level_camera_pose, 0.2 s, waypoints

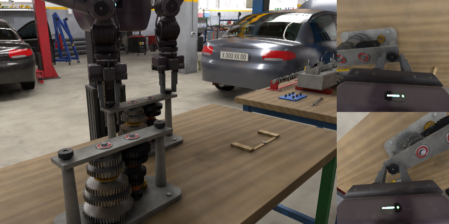R -185 246 928, 0 100 0, 95 0 32, 36. L -3 245 1104, 0 100 0, 83 0 56, 36. Base. Camera 439, 0 29 96, 100 1 0
R454562482500600500595500532036 L499561526500600500583500556036 B500500500

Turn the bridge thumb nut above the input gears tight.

R454562482500600501582500558036 L499561526500600500564500577036
